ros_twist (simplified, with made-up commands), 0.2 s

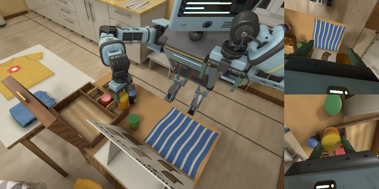R 548 -147 152, 1 -1 -100, 100 0 1, 59. L 381 205 346, 0 0 -100, 0 100 0, 110. Base. Camera 904 248 757, -53 -40 -75, -62 79 2

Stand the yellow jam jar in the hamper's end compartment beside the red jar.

right_twist: {linear: {x: 0.082, y: -0.092, z: -0.002}, angular: {x: 0.00, y: 0.01, z: -0.02}}
right_gripper: {position: 0.049}
left_twist: {linear: {x: 0.000, y: 0.000, z: 0.000}, angular: {x: 0.00, y: 0.00, z: 0.00}}
left_gripper: {position: 0.110}
cmd_vel: {linear: {x: 0.000, y: 0.000}, angular: {z: 0.00}}
